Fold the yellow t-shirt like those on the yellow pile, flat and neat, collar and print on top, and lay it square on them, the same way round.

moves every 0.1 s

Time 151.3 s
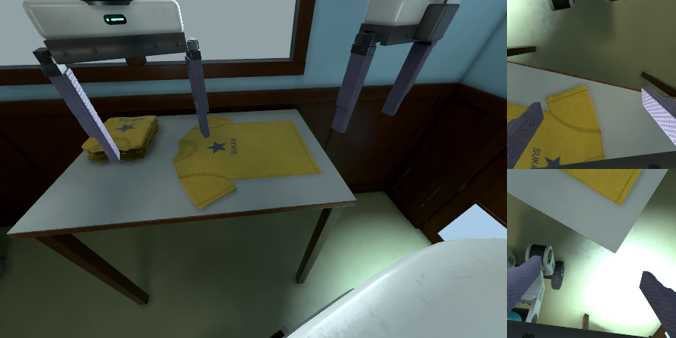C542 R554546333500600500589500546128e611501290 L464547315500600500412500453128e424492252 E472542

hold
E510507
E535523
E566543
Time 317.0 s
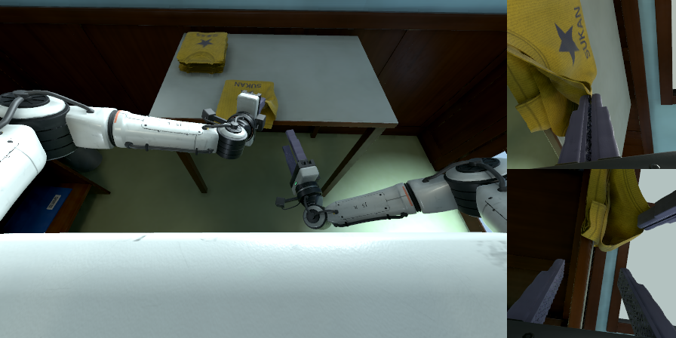C560 R528627350479501598500400501070e598575282 L507605372528539588514408537002e418555300 E500560

R485499510500495500500 L497486504490505502500
R485499509500496500500e492496507 L497489503492504502500
R486499508500496500500e492496508 L499493501495502501500
R487500507499496500500
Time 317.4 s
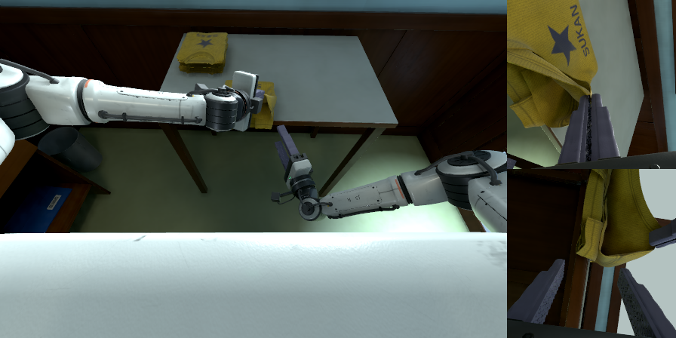C560 R521626354472500596499400500070e595574285 L506600373532550580518413547002e414546301 E500560

R489500507499497500500
R491499506500498500500
R495499503
R498500501500499500500
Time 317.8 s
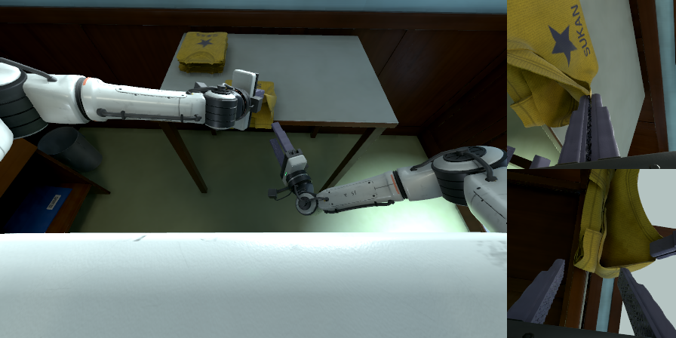C560 R518626357469501595499400501070e593574286 L506600373532550580518413547002e414546301 E500560

R500500500
hold
R500500500
R498500504
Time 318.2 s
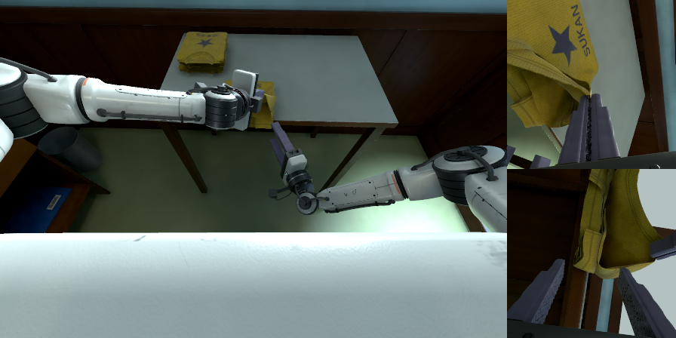C560 R518626357468501595499400501070e593574287 L506600373532550581518413547002e414546301 E500560

R497500509
R496500513
R495500514
R494500514
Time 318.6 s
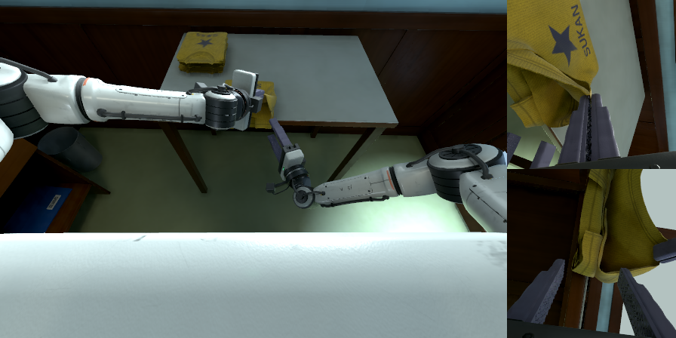C560 R516626362468501595499400501070e591574288 L506600373532550581518413547002e414546301 E500560

R495500514
R495500513
R496500510e492498504
R498500505
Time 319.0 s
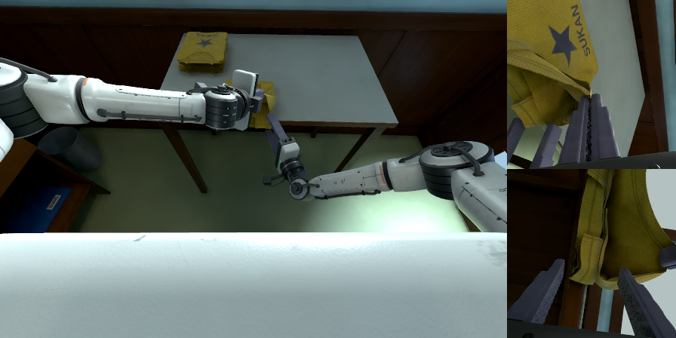C560 R514626368468501595499400501070e587574289 L506600373532550581518413547002e414546301 E500560

hold
hold
R501500500500501501480
hold
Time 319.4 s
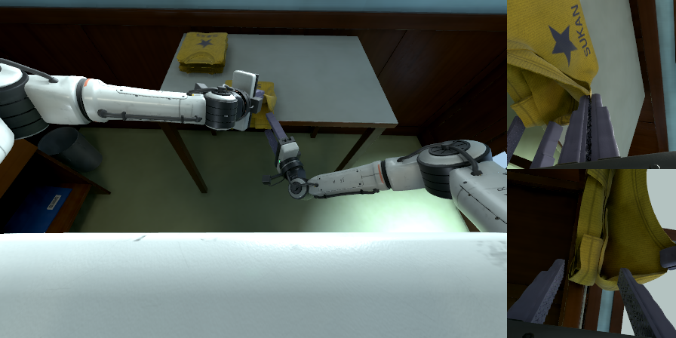C560 R514626368469501595500400501070e587574289 L506601373532550581518413547002e414546301 E500560

hold
hold
hold
hold
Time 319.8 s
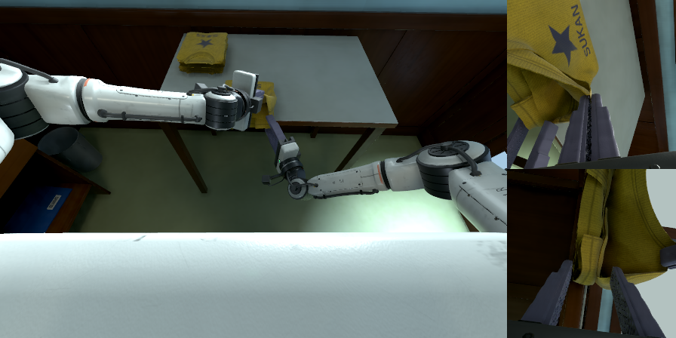C560 R514626368469501595500400501050e587574289 L506601373532550581518413547002e414546301 E500560

R499500500500500500490
R500500500500500500490
R500500500500500500490
hold
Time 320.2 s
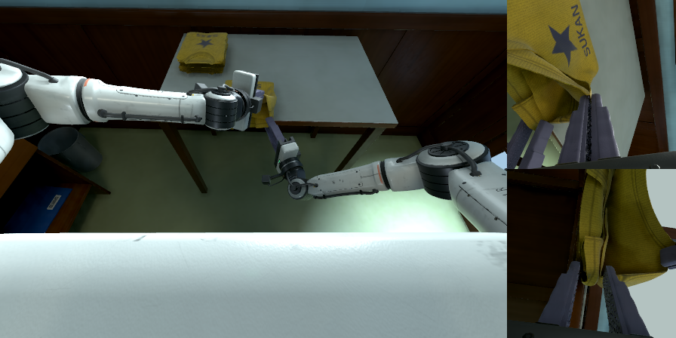C560 R514626368469501595500400501030e587574289 L506601373532550581518413547002e414546301 E500560

hold
hold
R500500500500500500490
R500500500500500499490
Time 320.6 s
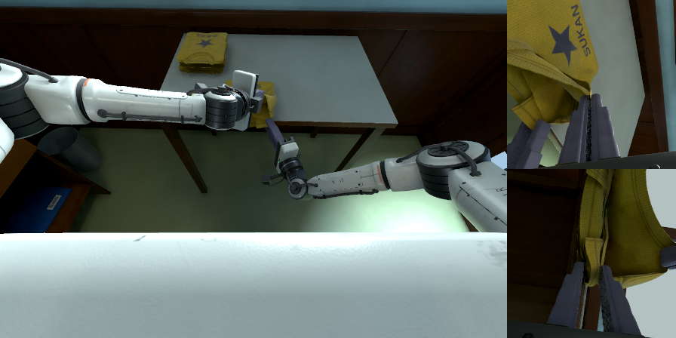C560 R514626368469501595500400501020e587574289 L506601373532550581518413547002e414546301 E500560

R500499500500500499490
R500499500500500500490
R500499500500500500495
R500499500500500500495
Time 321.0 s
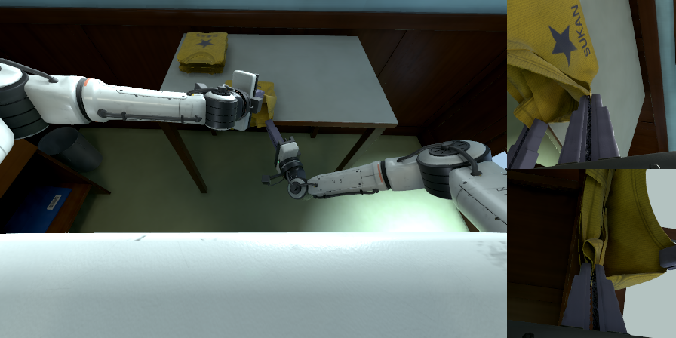C560 R513626368469501595500400501004e587574289 L506601373532550581518413547002e414546301 E500560

hold
hold
hold
R500500500500500500490
hold
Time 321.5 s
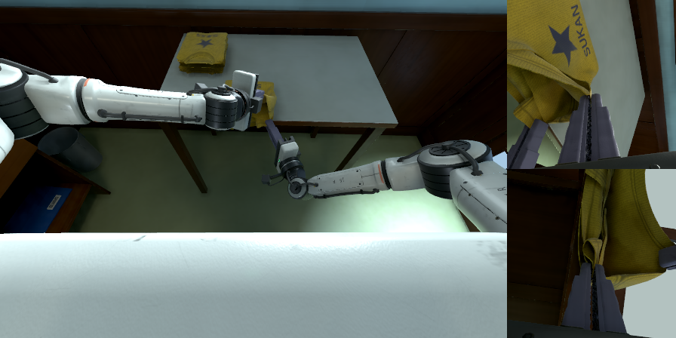C560 R514626368469501595500400501004e587574289 L506601373532550581518413547002e414546301 E500560

hold
Re503504497
Re509512488
Re511519481
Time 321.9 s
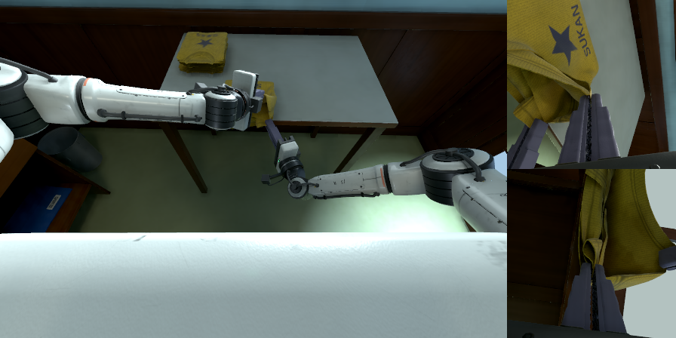C560 R513626368469501595500400501004e589576287 L506600373532550581518413547002e414546300 E500560

Re511520479
R500500500e508520479
Re506520478
R500500500e504520477
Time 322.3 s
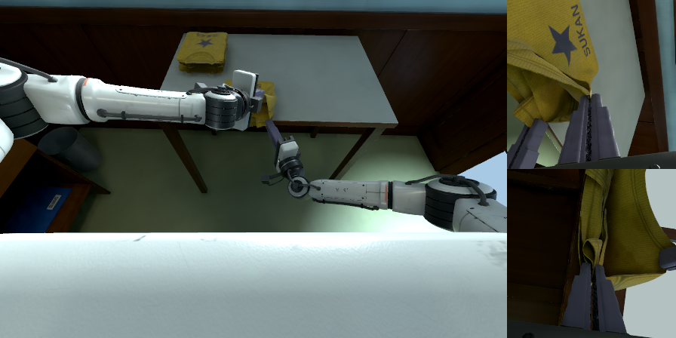C560 R513626368469501595499400501004e592585278 L506600373532550580518413547002e414546301 E500560

Re502519477
Re500519477
Re498519476
Re496518476
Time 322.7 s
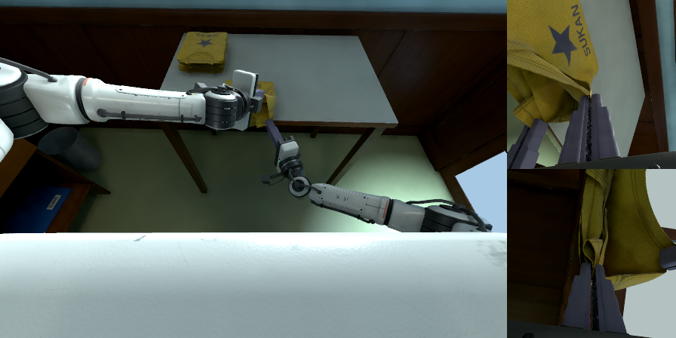C560 R513626368469501595499400501004e592593267 L506600373532550580518413547002e414546301 E500560

Re493517476
Re491517476
Re489517476
Re487516476
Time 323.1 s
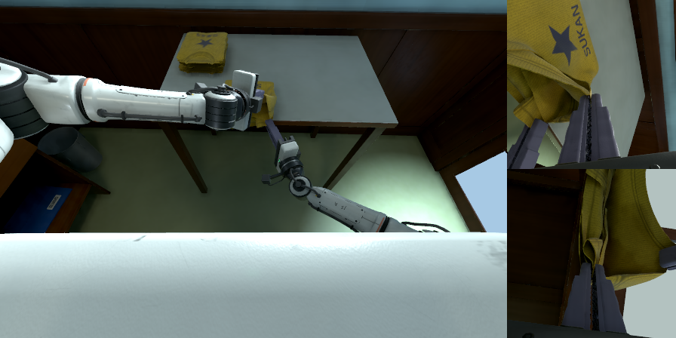C560 R513626368469501595499400501004e588601257 L506600373532550580518413547002e414546301 E500560

Re484515477
Re482514477
Re480512478
R500499500e479511480
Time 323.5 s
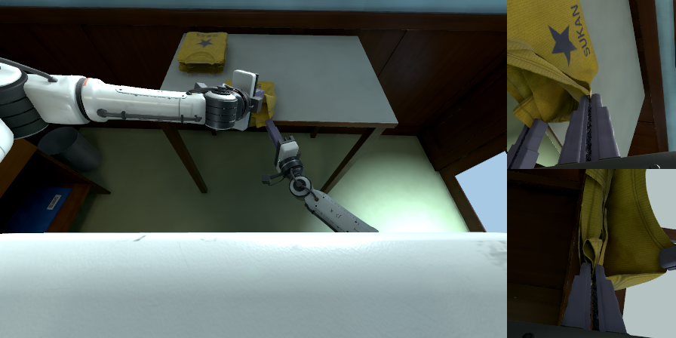C560 R513626368469501595499400501004e580607247 L506600373532550581518413547002e414546301 E500560

Re479510481
Re480508484
R501496500500498498500 L499496500499502500500
R502492500501496496500e499501494 L498492500499503500500
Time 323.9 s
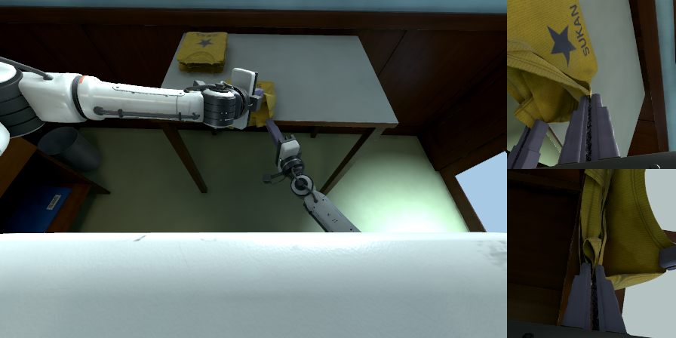C560 R514624368467502594497400501004e573610240 L505599373533550580519414547002e414545300 E500560

R503489500501495495500e500500494 L498490500498503500500
R502488499502495494500e497501492 L498489499498503501500
R502486498503495493500 L497487499498503501500
R503485498503495493500 L496487499498503500500
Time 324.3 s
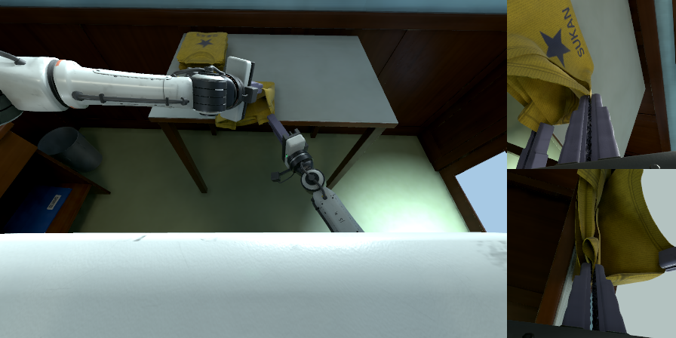C560 R515619367460502592487401497004e571611237 L504594373536553577522415548002e411540300 E500560

R504484498503495493500e481503489 L497486498498504500500
R504483498503495492500e486502493 L496485498497504500500
R505483497503494491500e500500498 L495485498497503500500
R506482497504494491500e509499502 L494484497497503500500
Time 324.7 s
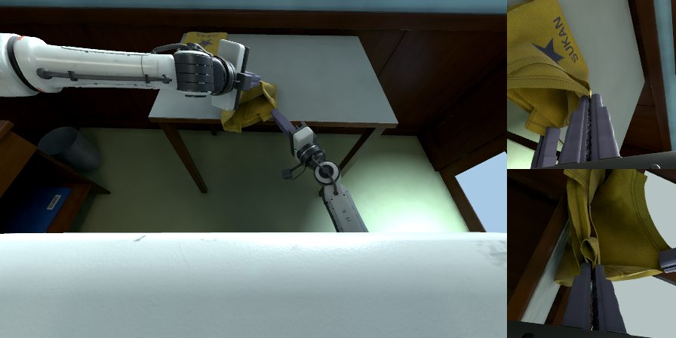C560 R517612366452504588475404491004e566612234 L502587372540556573524417550002e407533298 E500560

R506480496504494491500e513499503 L494484496497504501500
R506479496504494490500 L493483497497505501500
R506478496505493490500 L492482497497505500500
R506477495506493489500 L492481496497504500500
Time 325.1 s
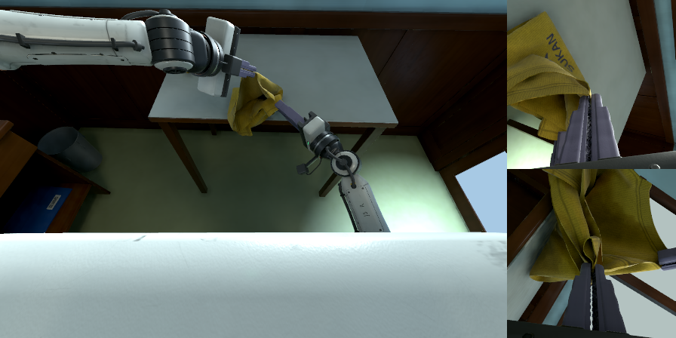C560 R520602364445506583462409482004e573611236 L499579370545559567528419552002e402525295 E500560

R507477494506493489500 L492481495496504500500e491479491
R508475495506493489500 L491480494496505500500e492477490
R508474494506493489500 L489479494497505500500
R508472493506493489500 L488479493497505500500
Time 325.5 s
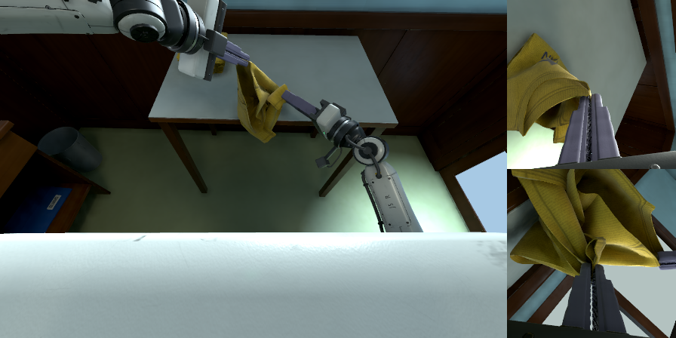C560 R523591361438509578450419469004e584608239 L494570367549562561532422554002e397517290 E500560

R509470491507493489500 L488477491496505500500
R510469490507493488500 L486476490496505500500
R510467489508493488500 L484475488496505501500
R511465488508492489500 L483475486496505500500
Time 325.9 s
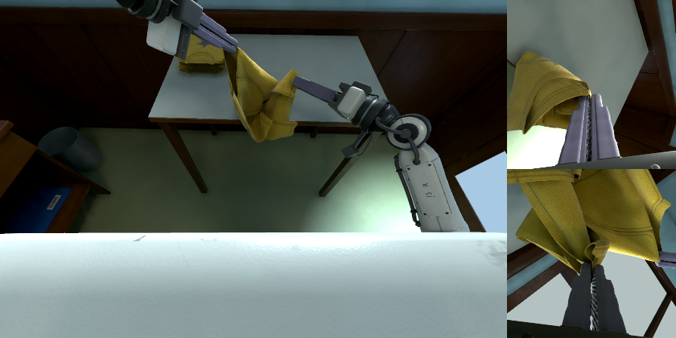C560 R528577357432513572440434455004e596602244 L488559363554565553536425555002e391512284 E500560

R512465487508492489500 L482475484496505500500
R512465486508493489500 L481475483496506500500
R511467485509493489500 L481476483496506500500
R512468485509493489500 L481477483497505500500e487498484
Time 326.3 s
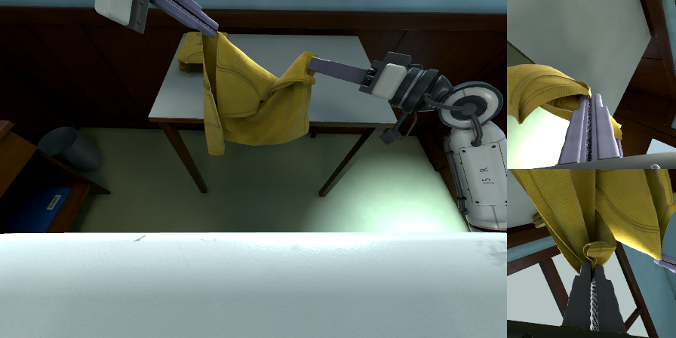C560 R533562350427517566436451441004e608592248 L479549355558568545541428556002e384513277 E500560

R512469484509493489500 L482479482497505500500e488498485
R511471483509493489500 L482481481496505500500e489500486
R511475484510493489500 L482484481496505500500
R510478484510493490500 L484486481496505500500
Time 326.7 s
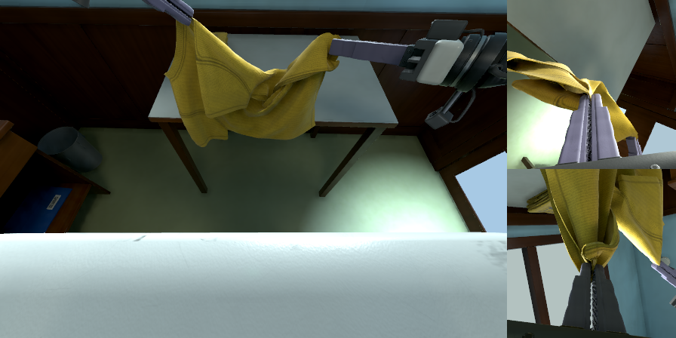C560 R539550343424521561436472429004e617583250 L471540347561570537545431557002e379512271 E500560

R509479483510493490500 L485487481496505500500
R509481483509494490500 L486488481496505500500
R509483483509494490500 L486489481497505499500
R509484482510493491500 L487490480497505499500
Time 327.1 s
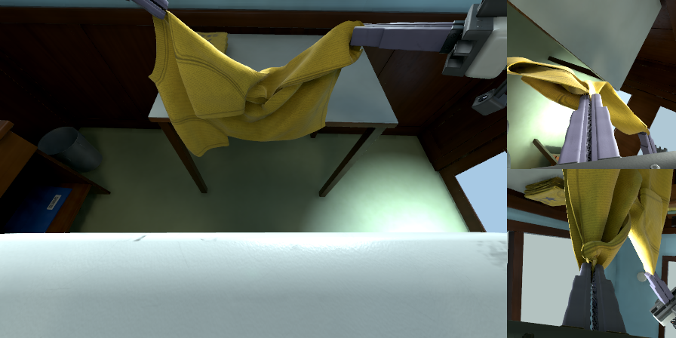C560 R543541335421524557440493420003e622577249 L465535338565571529548433556002e375514266 E500560

R508484481510493491500 L488491479496505500500
R508485481509494492500 L488491479496504500500
R508486481509494492500 L488491479497504500500e494499488
R507488481509494492500 L488492479497505500500
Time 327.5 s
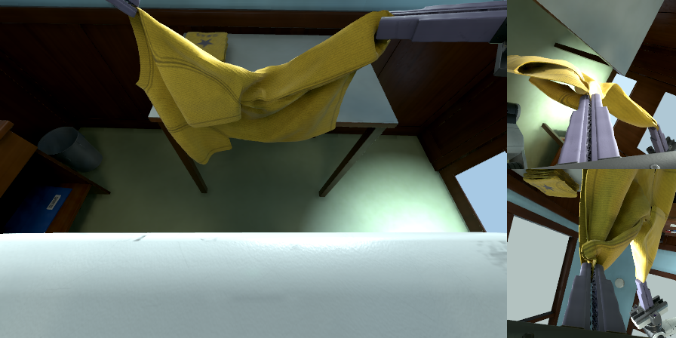C560 R546535326419527553448512415003e625574247 L459531328566572522552435556002e373515261 E500560

R507489481508494492500 L489494479497505499500
R506490482508495493500 L490494480497504499500
R506490482508495494500 L490495480497504500500
R506492482508494494500 L491495480498504500500
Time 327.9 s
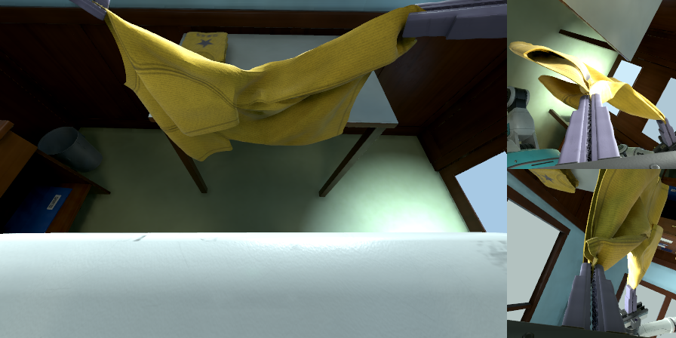C560 R549530318418529550457528414003e626572246 L455528319568571515554437555002e370516257 E500560

R505493483507495494500 L492496481498503500500
R504494483507495495500 L492497482497503500500
R505495484507495495500 L493498483497503499500
R505495486506496495500 L493499484498503499500
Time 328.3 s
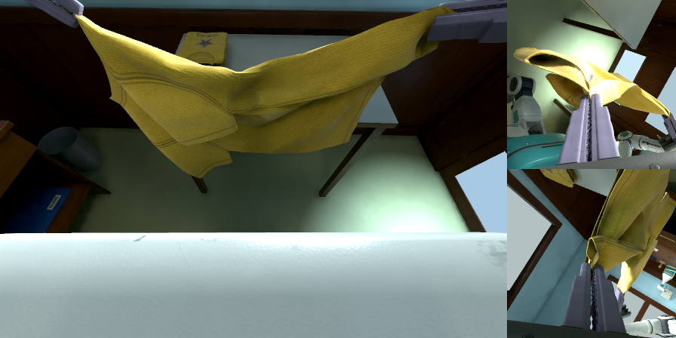C560 R551528311417530547466541415003e626573246 L451527312570571509556438555002e368518253 E500560

R504496486505496496500 L494499485498503500500
R503497488505496496500 L494499487498503500500
R502499493 L497499492
hold
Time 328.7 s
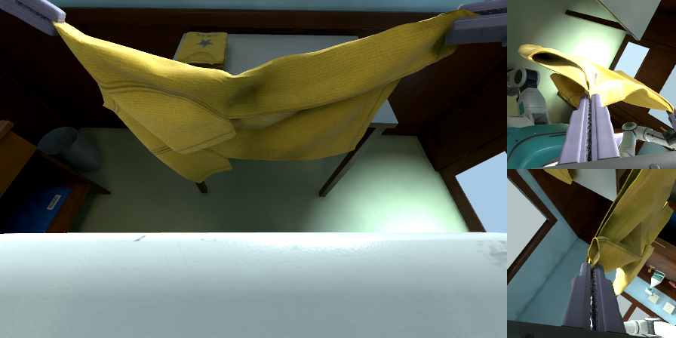C560 R552527307417531546471547416003e626573246 L449527307570571506557439555002e367520251 E500560

hold
hold
hold
hold
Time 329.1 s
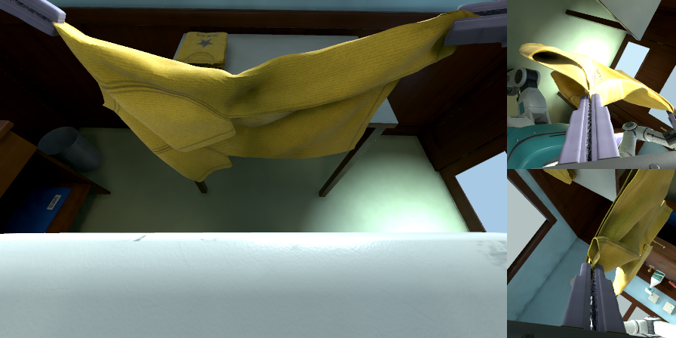C560 R552527307417531546471546416003e626573246 L450527307570571506557439555002e367520251 E500560

hold
hold
hold
hold
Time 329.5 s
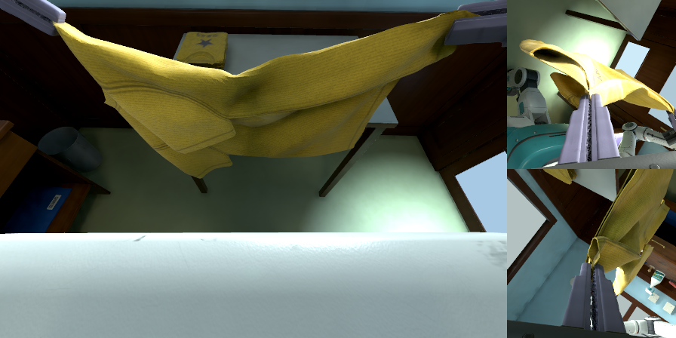C560 R552527307417531546471546416003e626573246 L450527307570571506557439555002e367520251 E500560

hold
hold
hold
hold
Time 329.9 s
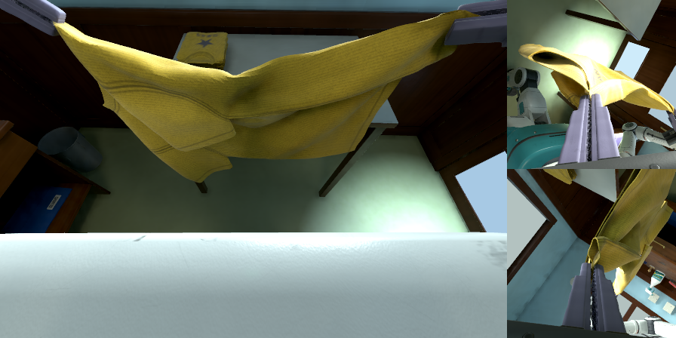C560 R552527307417531546471546416003e626573246 L450527307570571506557439555002e367520251 E500560

hold
hold
hold
hold
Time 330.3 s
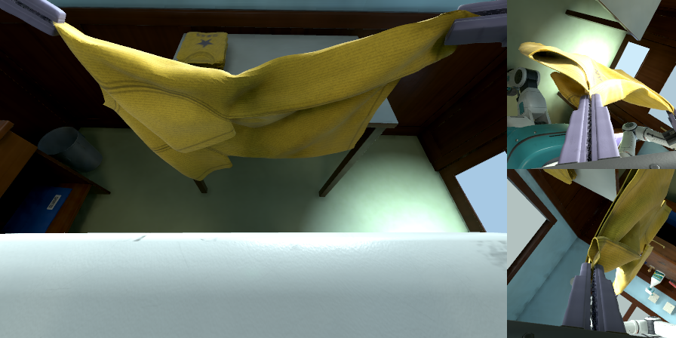C560 R552527307417531546471546416003e626573246 L450527307570571506557439555002e367520251 E500560

hold
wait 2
R501499500 L499500500
R502499500 L498500500
R503500500 L497500500
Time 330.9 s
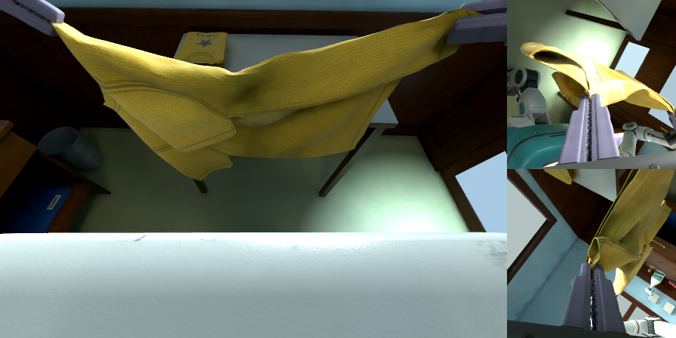C560 R553527307417531546471546416003e626572246 L449527307570571506557439555002e367520251 E500560

R504500500 L496500500
R504500500 L495500500
R504500500 L495500500
R505500500 L496500500
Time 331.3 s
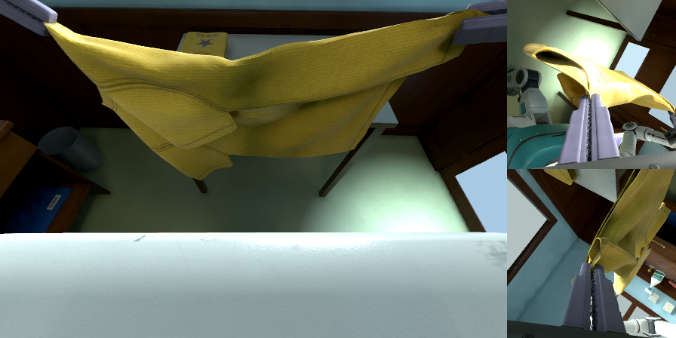C560 R555527307417531546471546416003e625573246 L447527307570571506557439555002e367520250 E500560

R505500500 L496500500
R504499500 L496499500501500501500
R503499500 L496499500
R503500500 L496500500
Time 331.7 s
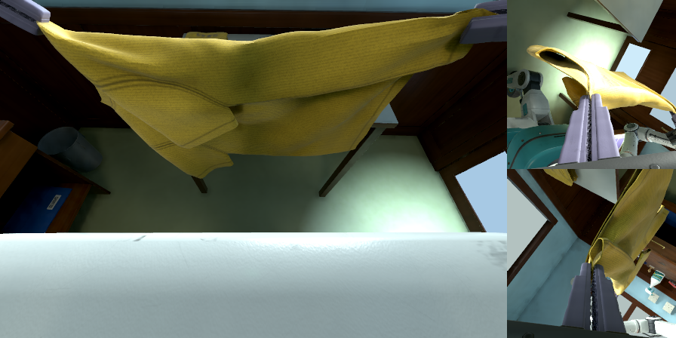C560 R556527307417531546471546416003e625573245 L445527307570571506558439554002e366521249 E500560

R503500500
L499500500
L499500500
hold
hold
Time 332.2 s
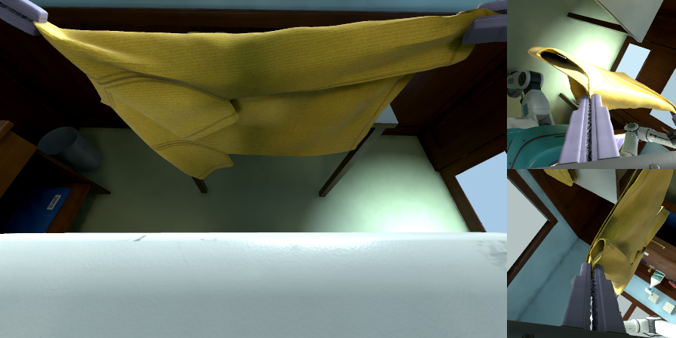C560 R557527307417531546471546416003e625573245 L445527307570571506558439554002e366521249 E500560

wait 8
R500500500501500500500
B503500494
B510500483
B518500468
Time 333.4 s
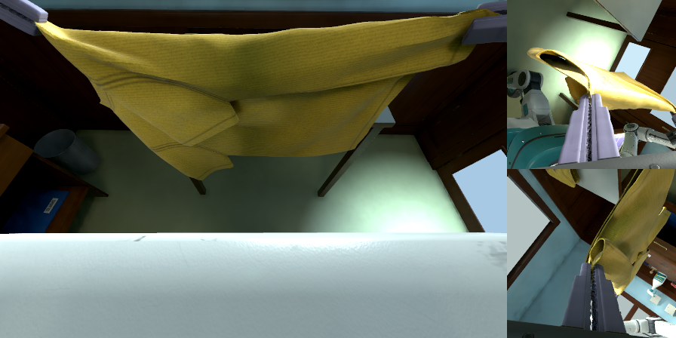C560 R557527307417531546471547417003e625574246 L445527307570571507558439554002e366521250 E500560

R502501501 L501501502 B525499455
B531498445
L502500501 B535498437
B538498431
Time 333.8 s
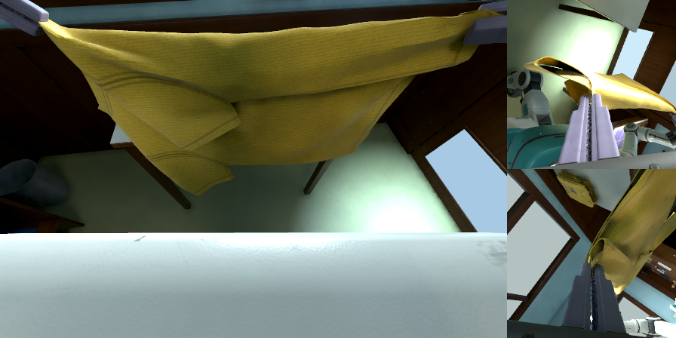C560 R557527306417531546471547417003e625574245 L445527307570571506558439554002e366521249 E500560

B540497428
B540497429
R501500500 B537498433
B533498440
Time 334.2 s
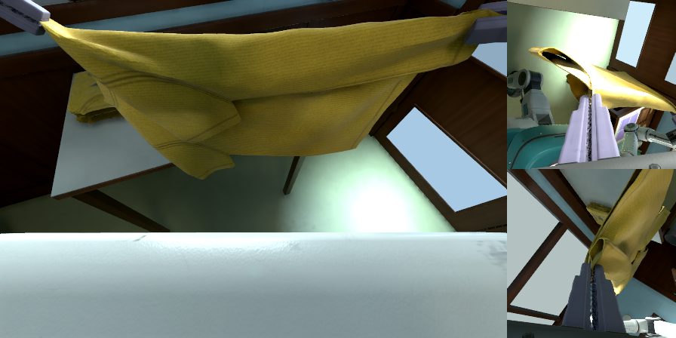C560 R557527306417531546471547416003e625574245 L445527307570572506558439554002e366521249 E500560

L499499499 B528498449
B522499460
B515500472
R499499499 B507500487
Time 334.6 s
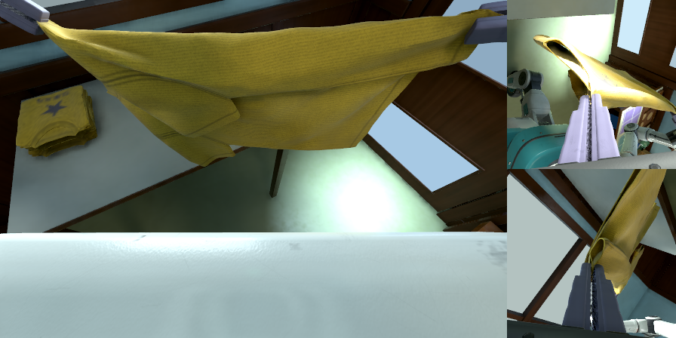C560 R557527306417531546471547416003e625574245 L445527307570572506558439554002e366521249 E500560

R498499500 L498499498 B504500502
B509500517
L499500500500499499500 B518501532
L499502502 B527501545
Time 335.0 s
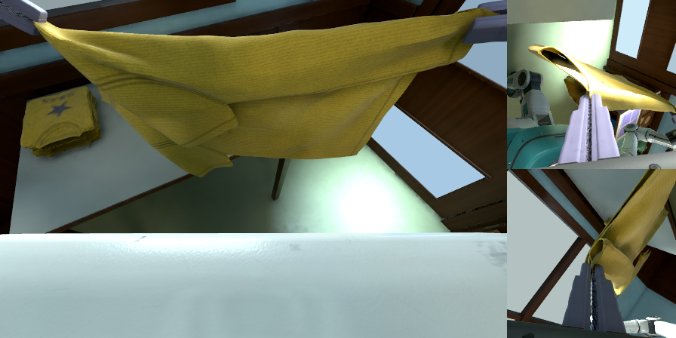C560 R557527307417531546471547417003e625574246 L445526307570571507557439554002e366521249 E500560

B534501555
R499500501 L499500500 B539502563
B541503569
B542503571
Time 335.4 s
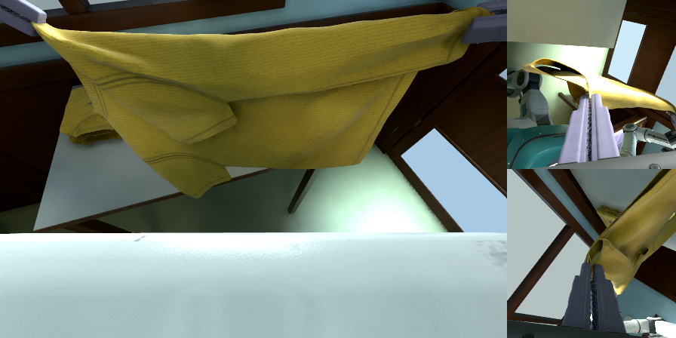C560 R557527307417531546471547416003e625573245 L444527307570571507557438555002e366521248 E500560

B541503569
R500500500500500500500 B538502564
B533502556
R501499499 B527501546
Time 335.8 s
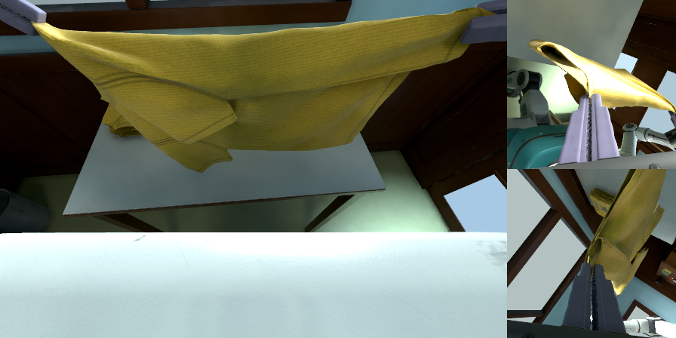C560 R557527307417531546472547416003e625573245 L444527307570571507557438555002e366521248 E500560

B520501534
B511500519
R501500498 L501499500
hold
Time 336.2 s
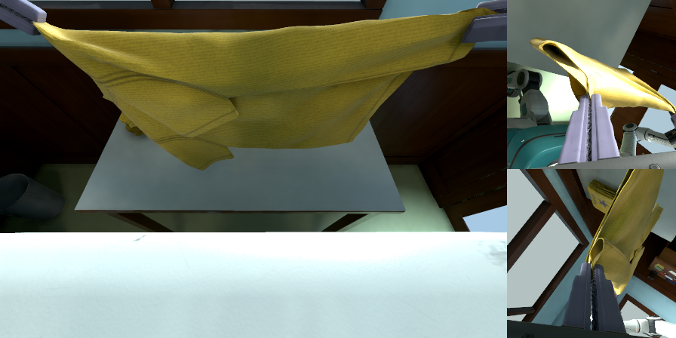C560 R557527307417531546472547416003e625573245 L445527307570571507557438555002e366521249 E500560

hold
hold
hold
hold
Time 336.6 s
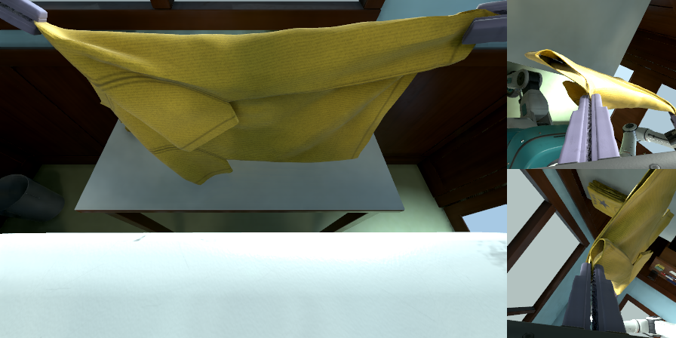C560 R557527307417531546471547416003e625574245 L445527307570571507557438555002e366521249 E500560

hold
hold
L500500500
hold
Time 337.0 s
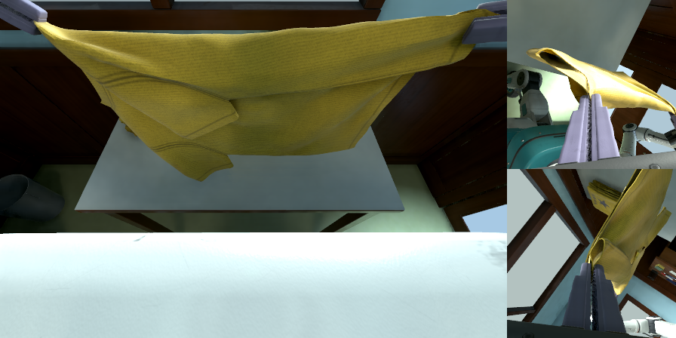C560 R557527307417531546471547416003e625574245 L445527307570571507557438555002e366521249 E500560

hold
hold
hold
hold
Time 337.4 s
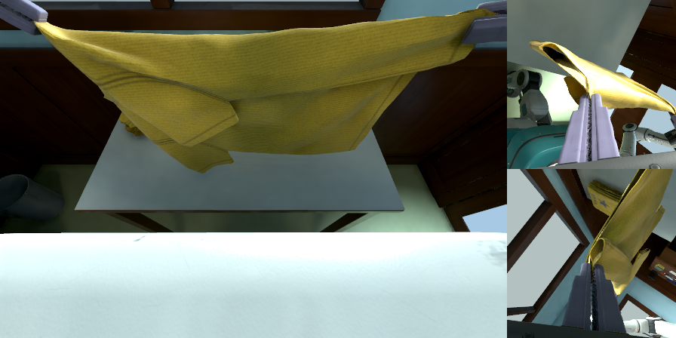C560 R557527307417531546471547416003e625574245 L445527307570571507557438555002e366521249 E500560

hold
hold
hold
hold
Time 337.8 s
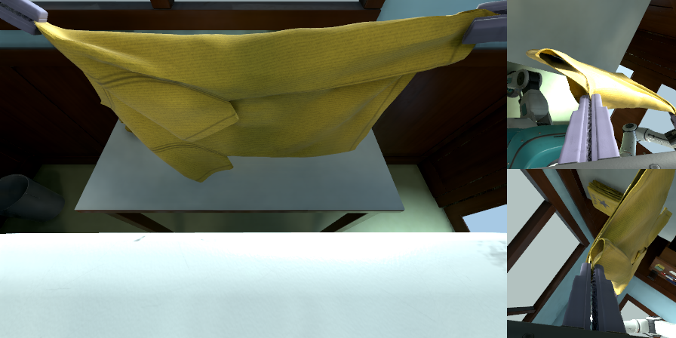C560 R557527307417531546471547416003e625574245 L445527307570571507557438555002e366521249 E500560

hold
hold
hold
hold
